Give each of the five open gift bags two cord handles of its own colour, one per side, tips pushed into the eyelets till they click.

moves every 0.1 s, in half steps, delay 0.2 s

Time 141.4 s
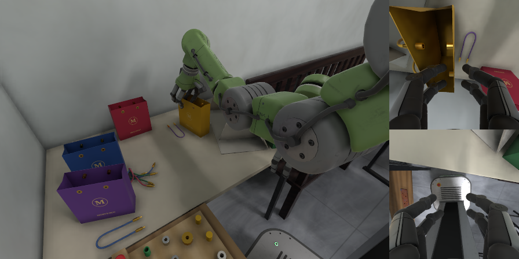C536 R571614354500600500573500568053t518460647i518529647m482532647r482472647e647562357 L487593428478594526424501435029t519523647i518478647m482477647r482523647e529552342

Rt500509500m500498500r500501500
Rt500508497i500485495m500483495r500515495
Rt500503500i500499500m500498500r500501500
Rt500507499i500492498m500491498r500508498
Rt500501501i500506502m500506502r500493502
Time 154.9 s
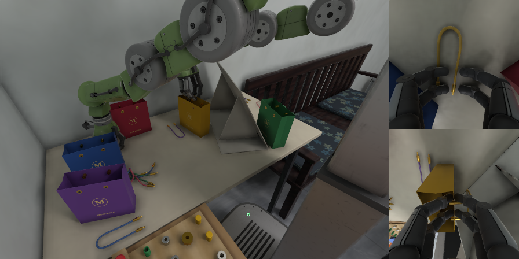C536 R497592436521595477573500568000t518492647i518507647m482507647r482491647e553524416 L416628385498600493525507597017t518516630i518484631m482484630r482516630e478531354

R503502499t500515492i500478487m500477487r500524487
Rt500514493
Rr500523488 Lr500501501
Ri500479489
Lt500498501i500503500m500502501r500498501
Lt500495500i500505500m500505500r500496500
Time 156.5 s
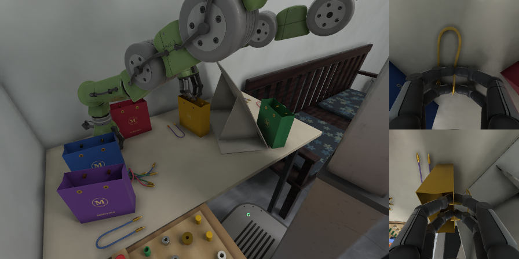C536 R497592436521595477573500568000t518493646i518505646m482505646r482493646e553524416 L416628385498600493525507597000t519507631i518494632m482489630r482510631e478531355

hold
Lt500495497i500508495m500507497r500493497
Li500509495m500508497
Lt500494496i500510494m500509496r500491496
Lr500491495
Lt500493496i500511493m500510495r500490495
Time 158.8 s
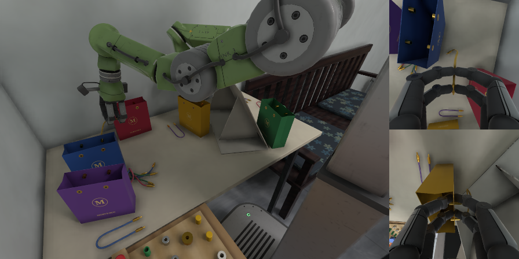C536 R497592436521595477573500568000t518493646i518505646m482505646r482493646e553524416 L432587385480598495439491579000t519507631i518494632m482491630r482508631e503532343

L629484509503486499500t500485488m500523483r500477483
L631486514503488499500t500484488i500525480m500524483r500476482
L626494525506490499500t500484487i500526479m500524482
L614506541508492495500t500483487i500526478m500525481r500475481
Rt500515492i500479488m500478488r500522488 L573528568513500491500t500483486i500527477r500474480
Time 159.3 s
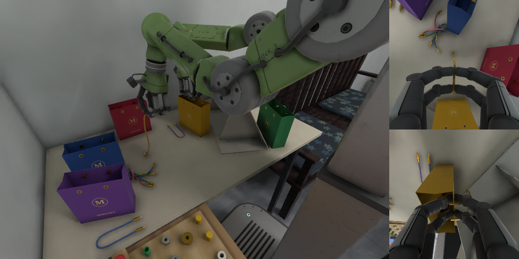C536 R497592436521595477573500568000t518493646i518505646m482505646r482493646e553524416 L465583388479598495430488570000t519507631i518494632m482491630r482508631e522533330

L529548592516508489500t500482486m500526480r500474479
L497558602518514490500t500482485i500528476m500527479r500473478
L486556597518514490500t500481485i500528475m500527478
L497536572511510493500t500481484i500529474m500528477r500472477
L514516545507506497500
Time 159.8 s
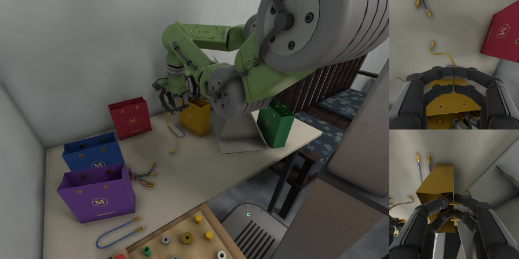C536 R497592436521595477573500568000t518493646i518505646m482505646r482493646e553524416 L476593409485599508431484570000t519507631i518494632m482491630r482508631e521538334

L516506520
L507500504
hold
hold
hold
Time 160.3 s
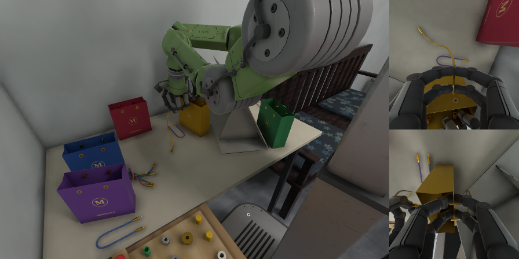C536 R497592436521595477573500568000t518493646i518505646m482505646r482493646e553524416 L478596418488598512433483572000t519506631i518494632m482491630r482508631e518540340

hold
hold
hold
hold
hold
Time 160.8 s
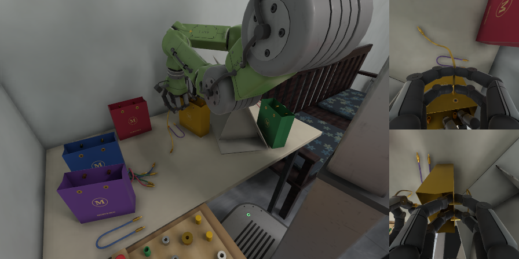C536 R497592436521595477573500568000t518493646i518505646m482505646r482493646e553524416 L478596418488598513433483572000t519506631i518494632m482491630r482508631e518540340

hold
hold
hold
hold
hold
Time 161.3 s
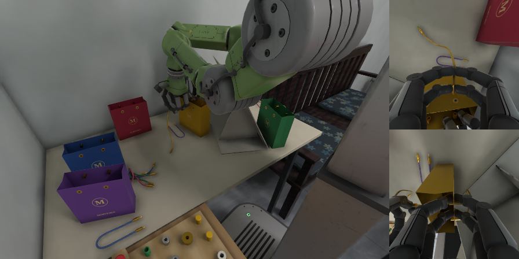C536 R497592436521595477573500568000t518493646i518505646m482505646r482493646e553524416 L478596418488598513433483572000t519506631i518494632m482491630r482508631e518540340

hold
hold
hold
hold
hold
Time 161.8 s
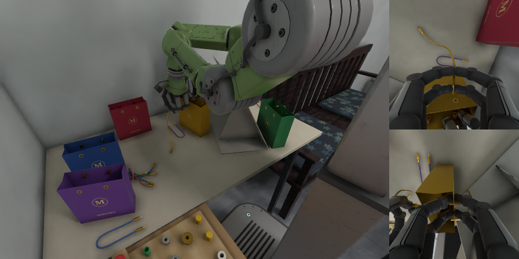C536 R497592436521595477573500568000t518493646i518505646m482505646r482493646e553524416 L478596418488598513433483572000t519506631i518494632m482491630r482508631e518540340

hold
hold
hold
hold
hold
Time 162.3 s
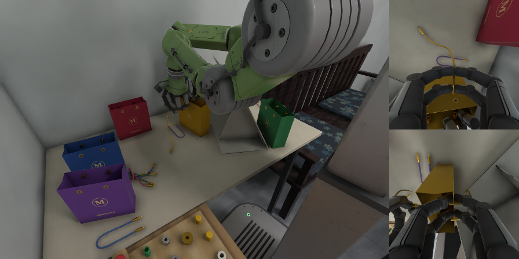C536 R497592436521595477573500568000t518493646i518505646m482505646r482493646e553524416 L478596418488598513433483572000t519506631i518494632m482491630r482508631e518540340

hold
hold
hold
hold
hold
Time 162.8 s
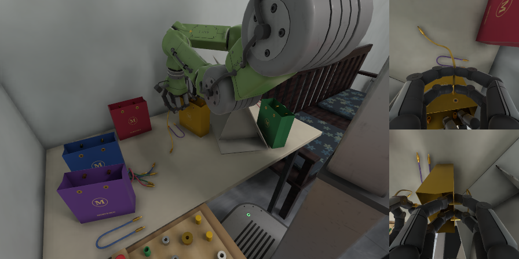C536 R497592436521595477573500568000t518493646i518505646m482505646r482493646e553524416 L478596418488598513433483572000t519506631i518494632m482491630r482508631e518540340

hold
hold
hold
hold
hold
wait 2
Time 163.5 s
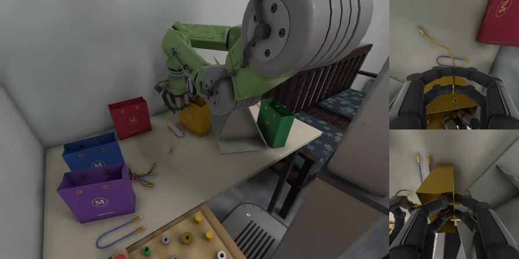C536 R497592436521595477573500568000t518493646i518505646m482505646r482493646e553524416 L478596418488598513433483572000t519506631i518494632m482491630r482508631e518540340

hold
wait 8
L504500505
L506500509t500478481i500533468m500532472r500468471
L510500514t500477480i500533467m500533471r500467470
L511500516i500534466m500533470r500467469
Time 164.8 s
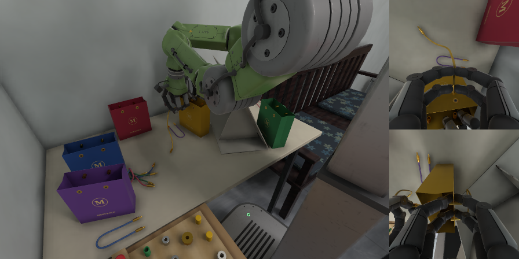C536 R497592436521595477573500568000t518493646i518505646m482505646r482493646e553524416 L478596418488598513433483572000t519506631i518494632m482491630r482508631e518540340

L511498516500502500500
L511498512
L512498510t500477479
Rm500479489r500521489 L514498511
L518500513
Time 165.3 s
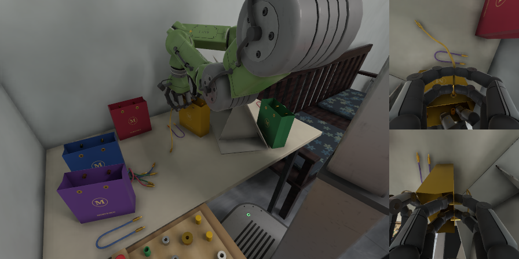C536 R497592436521595477573500568000t518493646i518505646m482505646r482493646e553524416 L480596422488599512434483573000t519506631i518494632m482491630r482509631e518540343

L518500513
L516500512
Rm500477488r500519490 L516502512
Ri500476487r500517491
Rt500511494m500474486r500520489
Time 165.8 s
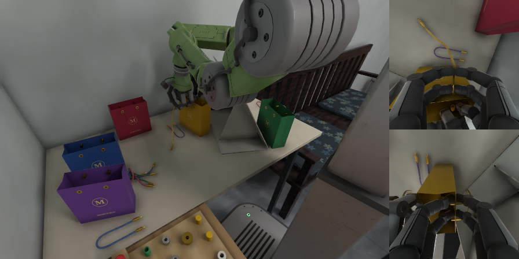C536 R498592437522595478573499568000t518495645i518508646m482508647r482496646e553524416 L483595424488598513434482573000t519506631i518494632m482491630r482508631e518539344

L510502506
hold
hold
L506502502
L501504498t500478481i500533468m500532472r500468471
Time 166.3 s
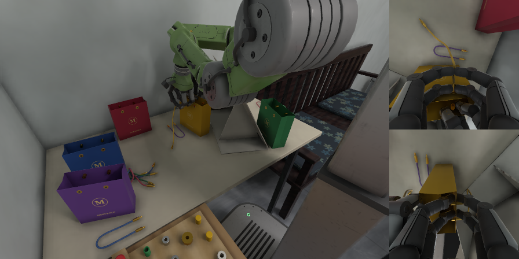C536 R498592437522595478573499568000t518496645i518508647m482508647r482496645e553524416 L483595425488598513434483573000t519506631i518494632m482491630r482509631e518539345

L499504494t500479482i500532470m500531474r500469473
L497502493r500470474
Ri500477488m500476488 L499502494i500531471m500530475
Lt500480483i500531472r500470475
Lm500529476r500471475
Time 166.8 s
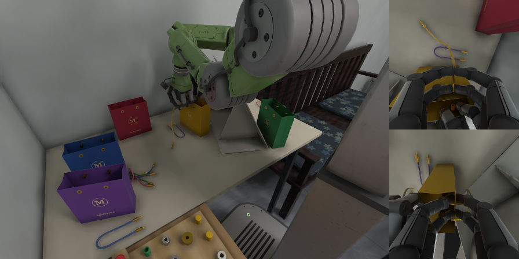C536 R497592436521595477573500568000t518495645i518507646m482507646r482495646e553524416 L482596424489599513434483573000t519506631i518494632m482491631r482508631e518540344

hold
Rt500510495i500483492m500483492r500517491 Lt500481484i500530473m500528477r500471476
Rt500503499i500494498m500494498r500506498 Lt500490490i500519483m500519485r500481485
Rt500499500i500501500m500501500r500499500 Lt500508497i500496495m500498496r500503496
Rt500499500i500501500m500501500r500499500 Lt500521500i500479499m500482500r500519500
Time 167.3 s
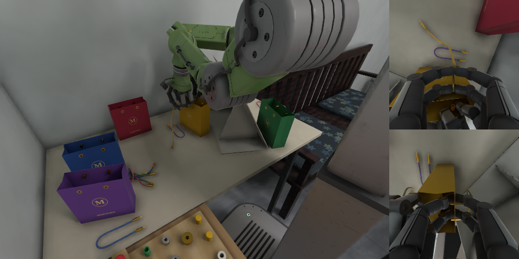C536 R497592436521595477573500568000t518495645i518507646m482507647r482494646e553524416 L482596424488599513434483573000t519506631i518494632m482491631r482508631e518540344

Rt500498500i500502500m500501500r500499500 L501500498t500523502i500475500m500478500r500522500
Rt500498500i500502500m500502500r500498500 Lm500481502r500519502
Rt500494500i500505500m500507500r500493500 Lt500506501i500491501m500492501r500508501
Rt500492500i500507499m500509499r500491499 Li500498500
Ri500506500m500507500r500493500 Lt500499500
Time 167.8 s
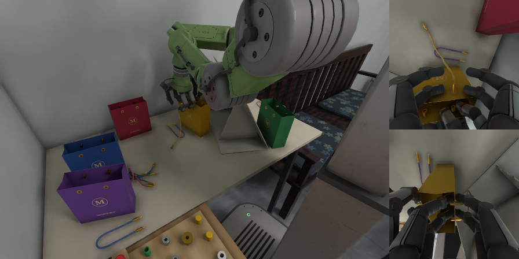C536 R497593436521595477573500568002t518492646i518510647m482509647r482492647e553524416 L482596424488599513434483573040t519529631i518473630m482472630r482528630e518540344

Rt500496501m500503500 Lt500499499
hold
hold
hold
hold
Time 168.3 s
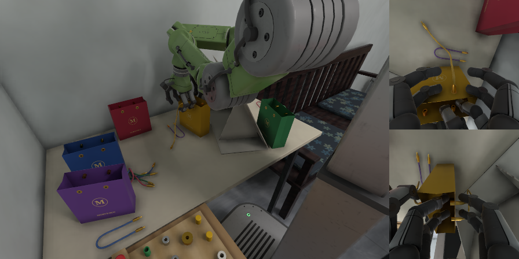C536 R497593436521595477573500568017t518483647i518516647m482517647r482484647e553524416 L482596424488599513434483573043t519530631i518471630m482470631r482530631e518540344

R503496499 L501496498
R503484499 L496480491500502500500
R505470496 L491466480500510500500
R522468476 L483470468497538498500
R539474456 L476484456493568496500
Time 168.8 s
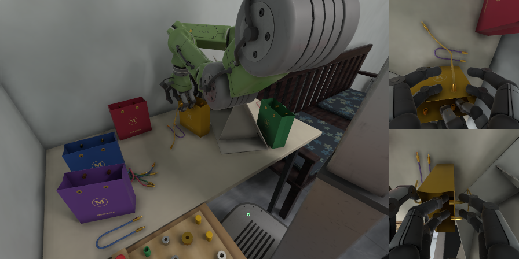C536 R497591436521595477573500568017t518483647i518517647m482517647r482484647e553524416 L482595423489599513434483573043t519530631i518471630m482470631r482530631e518539343

R547496452 L475498453492582497500
R543516459 L476510456492584497500
R526530474 L475522458493586500500
R508530491 L475530458492586502500
R500518500 L477538454492586502500
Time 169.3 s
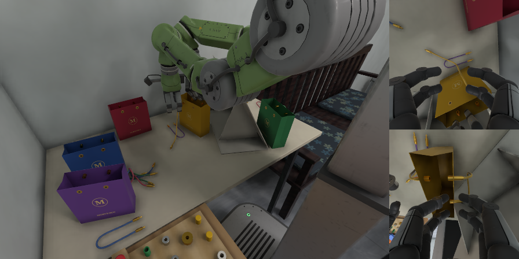C536 R506588427521595478573500568017t518483647i518517647m482517647r482484647e563526409 L476592412498599511485488598043t519530631i518471630m482470631r482530631e517536340

L481542452493586503500
L488544455495586504500
L496544462497584505500
L506544475497584505500
L514544490497586505500
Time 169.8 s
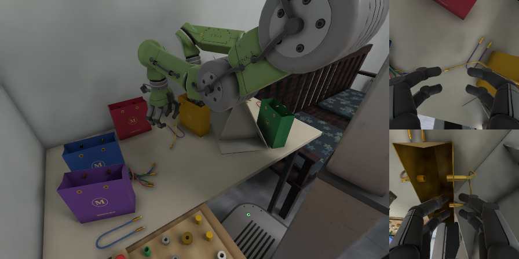C536 R506592426521595477573500568017t518483647i518517647m482517647r482484647e564528409 L470602401503600505560494580043t519530631i518471630m482470631r482530631e516536337

L521548501497586505500
L525550506500582504500
L522550507501560503500
L514540504501534503500
L507524500
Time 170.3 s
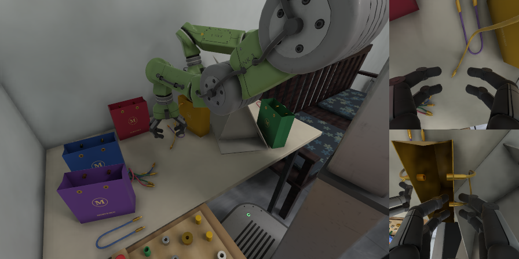C536 R507592426521595477573500568017t518483647i518517647m482517647r482484647e564528409 L473615398501600500599499514043t519530631i518471630m482470631r482530631e518538337

hold
L503500499501500498500
hold
hold
hold
